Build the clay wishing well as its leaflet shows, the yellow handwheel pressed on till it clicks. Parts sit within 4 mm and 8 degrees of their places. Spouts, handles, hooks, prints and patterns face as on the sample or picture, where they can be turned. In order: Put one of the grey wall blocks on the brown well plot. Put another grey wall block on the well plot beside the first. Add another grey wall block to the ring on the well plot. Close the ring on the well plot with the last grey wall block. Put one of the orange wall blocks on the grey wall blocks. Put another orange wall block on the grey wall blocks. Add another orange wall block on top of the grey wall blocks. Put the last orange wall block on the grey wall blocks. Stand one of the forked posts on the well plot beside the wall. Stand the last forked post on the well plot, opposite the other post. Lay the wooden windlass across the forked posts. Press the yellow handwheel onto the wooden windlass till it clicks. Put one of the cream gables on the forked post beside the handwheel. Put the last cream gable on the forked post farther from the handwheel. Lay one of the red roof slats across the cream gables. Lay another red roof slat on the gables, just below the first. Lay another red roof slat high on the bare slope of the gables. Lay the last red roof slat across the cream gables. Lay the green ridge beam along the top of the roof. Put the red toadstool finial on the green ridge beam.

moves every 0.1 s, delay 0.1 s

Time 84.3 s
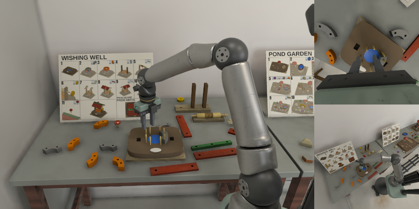C530 R487657474499600500574500567040e553560422

R463502495500482500500
R464503495500481500500
R463505495500481500500
R463508495500482500500
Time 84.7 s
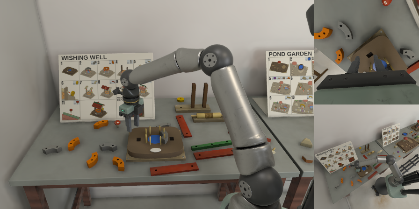C530 R471658472500600500552500585042e545566428

R463510495500482501500
R464512495500481501500e478523512
R465514495501482500500e477524511
R468515496501484500500
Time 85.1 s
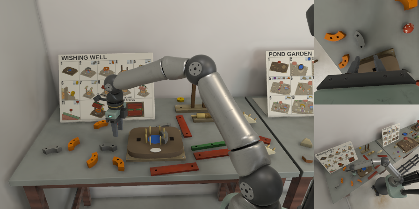C530 R454663470500600500526500597042e534576433

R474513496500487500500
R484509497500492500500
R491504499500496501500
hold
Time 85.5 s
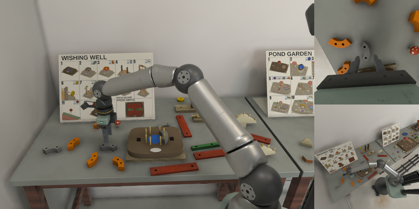C530 R444668469500600500509500600042e525584436

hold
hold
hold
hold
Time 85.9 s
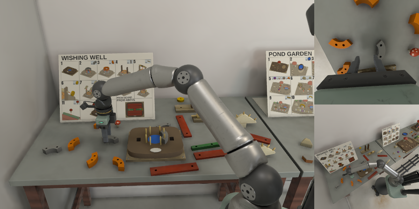C530 R444668469499600500508500600042e525585436

hold
hold
R500500505
R500500512
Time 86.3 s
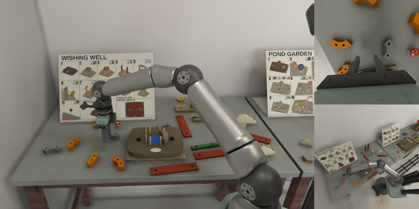C530 R444668469499600500509500600042e525585436

R500501522500501499500
R500501530500502499500
R499501535501502500500
R500500534501502500500
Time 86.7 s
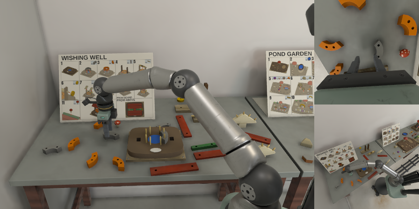C530 R444668480500600500510500599042e523590439

R500500524
R500501514
R500500507
hold
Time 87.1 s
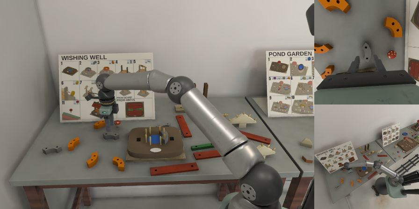C530 R444668490500600500512500599042e520597442

hold
hold
R500504500
R499509501
R499515502499500500500
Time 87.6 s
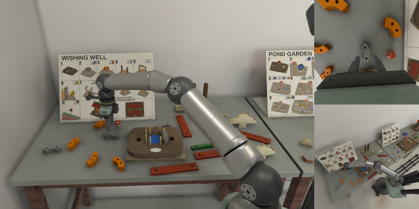C530 R444669490500600501512499599042e520598442

R499520502
R500522501
R500519500
R500514500
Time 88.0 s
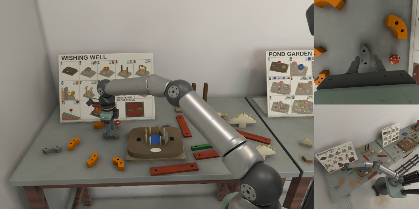C530 R444677491500600500512500599042e519601443

R500509500
hold
hold
R500500500500500500471
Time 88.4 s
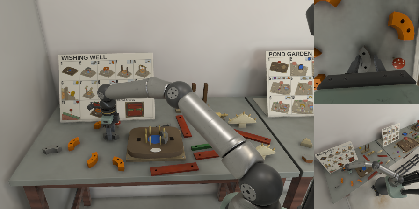C530 R444681491500600500512500599042e519603444

hold
hold
hold
R500499500
R500494500
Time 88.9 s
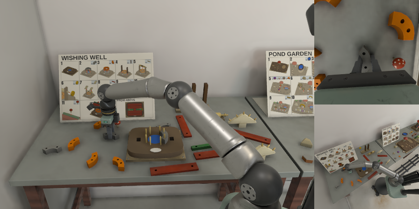C530 R444681491500600500512500599025e519603444

R500488500
R500485500
R500486500
R500492500
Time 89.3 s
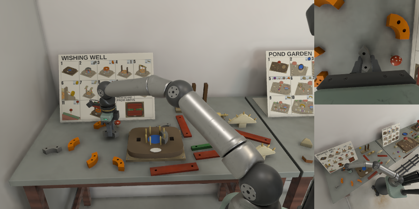C530 R444677491500600500512500599025e519601443

hold
hold
R503496499
R507490499
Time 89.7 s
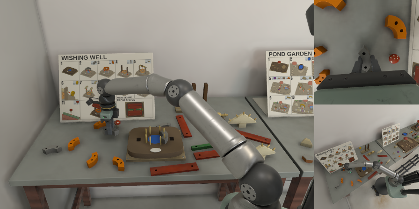C530 R444675491500600500512500599025e519601443

R513482499500499500500e516484501
R519476498500498500500
R526468497
R530465496500498500500
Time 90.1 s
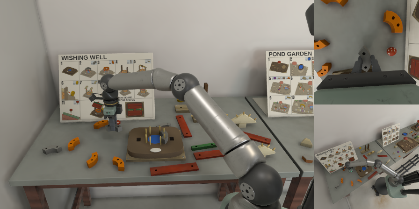C530 R450668490500600500510500599025e525593443

R535468497500497500500
R539474497
R543484495499497500500
R546495495499496500500
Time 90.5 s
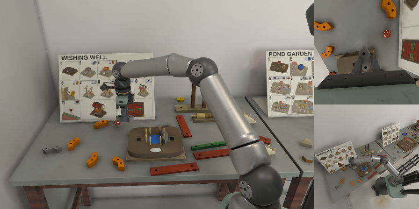C530 R465654488499600500507500600025e539578439

R548503495500497500500e537479491
R546507495500497500500
R541509496500497499500
R533509497500498499500
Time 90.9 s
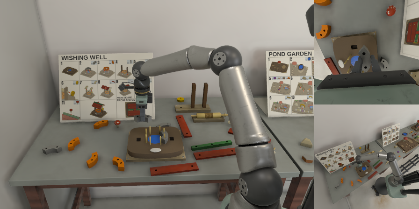C530 R486654485499600500502500600025e556568434

R522507498500499500500
R514504498499499500500
R506501499
hold
